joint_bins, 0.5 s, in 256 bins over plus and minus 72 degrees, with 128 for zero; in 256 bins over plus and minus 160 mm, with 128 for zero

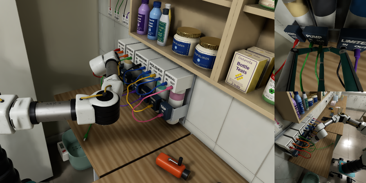R joints 96 30 -88 93 -120 57 1, 725 54 109, 65 32 -69, -13 -85 -52, 8, tips 0 -14 198, 7 6 197, 0 8 194. Torso joints 292. Base. Camera 126 -899 780, 51 67 -54, 82 -57 8

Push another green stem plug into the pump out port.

128 127 128 125 129 127 126 61 128 131 126 126 126 125 131 126 126 129 128 128 128
